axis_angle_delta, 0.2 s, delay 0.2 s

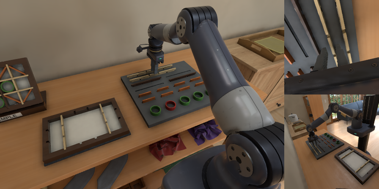R 699 -82 60, 0 0 -100, 100 0 0, 22. Base. Camera 6 302 605, 67 -30 -68, -41 -91 0

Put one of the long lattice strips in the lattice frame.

position: 0.0 0.2 -0.1; rotation: -0.36 -0.53 -0.77 0.2
base: 0.0 0.0 0.0
